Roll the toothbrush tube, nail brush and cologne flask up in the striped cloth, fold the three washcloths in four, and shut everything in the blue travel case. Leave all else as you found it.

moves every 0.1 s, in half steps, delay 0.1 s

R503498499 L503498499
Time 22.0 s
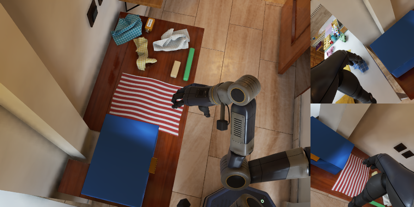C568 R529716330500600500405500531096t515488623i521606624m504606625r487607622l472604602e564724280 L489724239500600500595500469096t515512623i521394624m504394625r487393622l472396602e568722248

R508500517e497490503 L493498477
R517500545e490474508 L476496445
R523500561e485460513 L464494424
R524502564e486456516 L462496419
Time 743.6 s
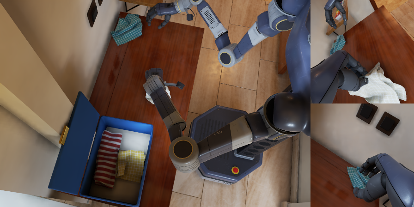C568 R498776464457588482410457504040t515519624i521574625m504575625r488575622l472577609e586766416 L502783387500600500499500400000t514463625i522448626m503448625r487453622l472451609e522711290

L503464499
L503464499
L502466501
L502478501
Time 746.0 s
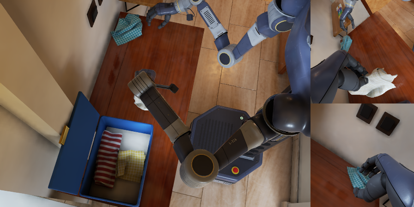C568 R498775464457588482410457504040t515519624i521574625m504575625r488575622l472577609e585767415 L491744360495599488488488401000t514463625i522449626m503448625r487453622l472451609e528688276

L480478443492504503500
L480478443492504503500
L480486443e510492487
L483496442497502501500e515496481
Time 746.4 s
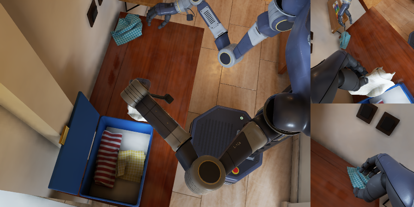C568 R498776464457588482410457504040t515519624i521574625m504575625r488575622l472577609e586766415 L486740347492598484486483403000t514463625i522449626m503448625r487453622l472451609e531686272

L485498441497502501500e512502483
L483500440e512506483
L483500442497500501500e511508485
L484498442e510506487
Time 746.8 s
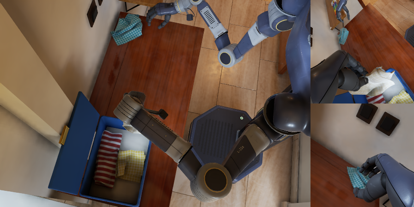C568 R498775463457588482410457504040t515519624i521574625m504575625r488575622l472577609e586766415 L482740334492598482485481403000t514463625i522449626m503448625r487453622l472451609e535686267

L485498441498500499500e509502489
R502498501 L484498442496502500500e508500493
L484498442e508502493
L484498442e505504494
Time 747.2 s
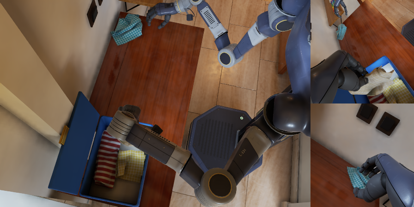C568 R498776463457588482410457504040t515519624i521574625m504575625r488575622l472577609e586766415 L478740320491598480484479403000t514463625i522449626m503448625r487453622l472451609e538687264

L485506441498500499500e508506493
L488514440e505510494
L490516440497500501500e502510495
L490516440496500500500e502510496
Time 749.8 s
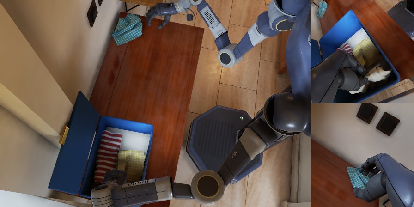C568 R498776463457588482410457504040t515519624i521574625m504575625r488575622l472577609e586766415 L467768269496596472483472405000t514463625i522449626m503448625r487453622l472451609e536702265

L503496503
hold
hold
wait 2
L504514502
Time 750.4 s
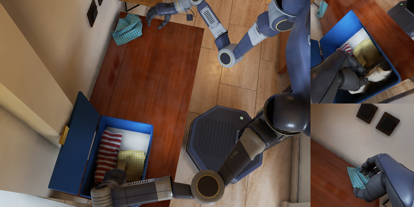C568 R498776463457588482410457504040t515519624i521574625m504575625r488575622l472577609e586766415 L467768270496596472483472405000t514463625i522449626m503448625r487453622l472451609e536702265

L503528503499500502500
L500534504497500501500
L500532504497500501500
L504522511497500501500
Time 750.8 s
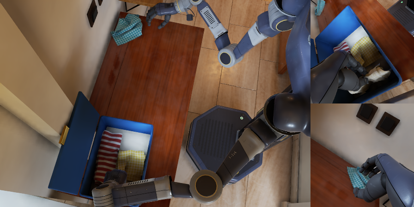C568 R498775463457588482410457504040t515519624i521574625m504575625r488575622l472577609e586766415 L467775270495596471483471406000t514463625i522449626m503448625r487453622l472451609e535705266

L505514518495500502500
L507512523495500502500
L507510523496500500500e502498501
L508510526496500500500e497496501
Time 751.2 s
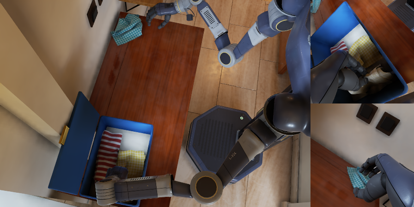C568 R498775463457588482410457504040t515519624i521574625m504575625r488575622l472577609e586766415 L467778274495595468484468407000t514463625i522449626m503448625r487453622l472451609e536706265

L507512532495500502500
L507512532
L508512530497500501500
L509514533496500500500
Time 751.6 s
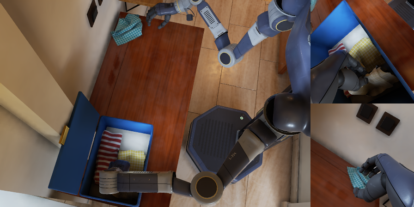C568 R498776463457588482410457504040t515519624i521574625m504575625r488575622l472577609e586766415 L468781280494594465484465408000t514463625i522449626m503448625r487453622l472451609e537706265

L509518533496500500500
L508520535495500502500
L509518533
L506510520
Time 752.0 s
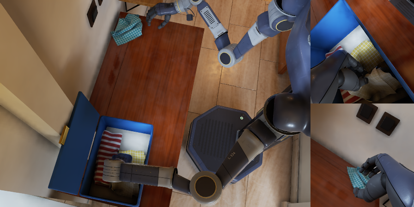C568 R498776463457588482410457504040t515519624i521574625m504575625r488575622l472577609e586766415 L470786287494592462484461409000t514463625i522449626m503448625r487453622l472451609e537708265

Le493494506
hold
hold
hold
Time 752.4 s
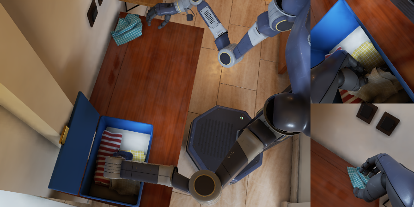C568 R498776463457588482410457504040t515519624i521574625m504575625r488575622l472577609e586766415 L470787289494592462484461409000t514463625i522449626m503448625r487453622l472451609e536707266

hold
L503498499
hold
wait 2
L504510511496500500500
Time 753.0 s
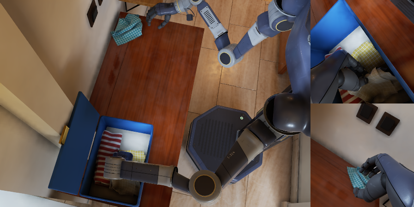C568 R498775463457588482410457504040t515519624i521574625m504575625r488575622l472577609e586766415 L470787288494592462484461409000t514463625i522449626m503448625r487453622l472451609e536707265

L506520520
L506524525495502502500
L505522522495500502500
L504520520497500501500
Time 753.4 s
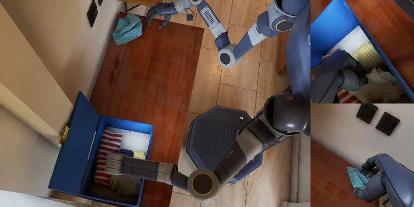C568 R498776463457588482410457504040t515519624i521574625m504575625r488575622l472577609e586766415 L471791292493591459484458410000t514463625i522449626m503448625r487453622l472451609e535709267

L503520517497500501500
L505522513
L506520511497500501500
L503510508
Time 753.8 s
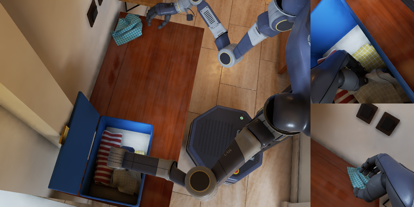C568 R498776464457588482410457504040t515519624i521574625m504575625r488575622l472577609e586766415 L471796295493590457484457411000t514463625i522449626m503448625r487453622l472451609e534712269

hold
hold
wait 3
L502498505507500499500t504470486i498516493m501507496r500498500l500498501
L501496507514500498500t503486494i499503498m501498499r500490501l498492501
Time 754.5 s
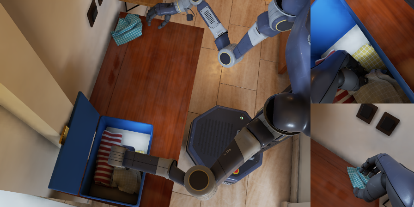C568 R498776463457588482410457504040t515519624i521574625m504575625r488575622l472577609e586766415 L471797296492590456484456412000t514463625i522449626m503448625r487453622l472451609e534712270

L503496508516500499500t502505499i501489500m501487500r500486500l499483501
L504496511516500499500t503513500i503484500m501486500r500485500l500482500
L504496511517500497500t502516501i501484499m500486500r501491499
L504496511517500497500t500510500i500491499m500493500r500491500l501493499
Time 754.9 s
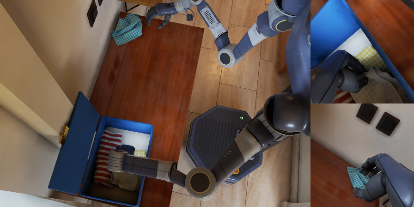C568 R498776463457588482410457504040t515519624i521574625m504575625r488575622l472577609e586766415 L471797298494594467483467407012t515466624i521440626m504438625r487440622l471436610e535715269

L504496511514500498500t500503500m500498500
L504494511514500498500i500501500r500496500e498504504
L506494511516500499500t500499500
L505494509516500499500
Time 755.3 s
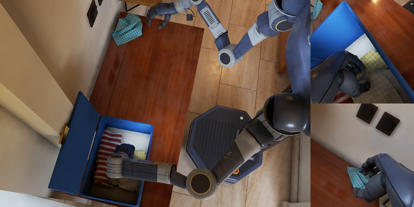C568 R498776463457588482410457504040t515519624i521574625m504575625r488575622l472577609e586766415 L472796301496598479483479404029t515475624i521431625m504431625r487431622l472429609e536717269

L505494509517500497500
L504492506514500498500
L506478507
L506462505
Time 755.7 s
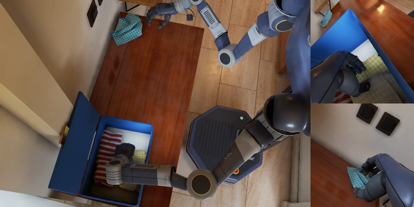C568 R498775463457588482410457504040t515519624i521574625m504575625r488575622l472577609e585766415 L472795303498600491482491402028t515475624i521432625m504432625r488431622l472429609e537720269

L508454506496500498500
L508452506496500500500e501468487
L506450505
L505446502497500501500
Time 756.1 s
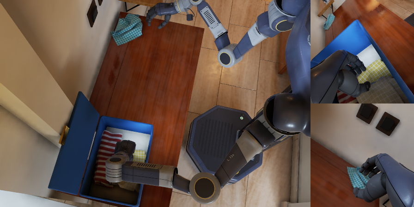C568 R498775463457588482410457504040t515519624i521574625m504575625r488575622l472577609e586766415 L473786304498599490482490402028t515475624i521432625m504432625r488431622l472429609e538715266

L507444499
L507442499498500499500
L508442501498500499500e501464492
L508442501497500501500
